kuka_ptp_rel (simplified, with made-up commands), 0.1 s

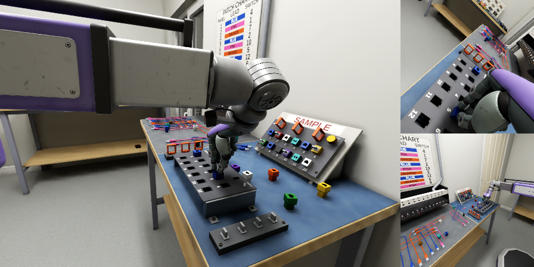R joints -1 86 102 37 -91 -99, 602 121 72, 1 1 -100, -15 99 1, 0, tips 15 37 121, 23 54 121, 6 50 122, -8 30 75, -18 31 67. Torso joints 691. Base. Camera 456 -275 285, 23 93 -29, 97 -24 2

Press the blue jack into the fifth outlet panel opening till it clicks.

PTP_REL {A1 0.08, A2 0.41, A3 -0.2, A4 0.00, A5 -0.37, A6 0.18}
GRIP(4.3)
SET_thumb({thumb_x -0.5, thumb_y -7.4, thumb_z 1.6})
SET_index({index_x 1.2, index_y 7.2, index_z 1.0})
SET_middle({middle_x 0.1, middle_y 7.6, middle_z 0.2})
SET_ring({ring_x -1.0, ring_y 0.8, ring_z 1.8})
SET_little({little_x -0.4, little_y 0.0, little_z 1.6})
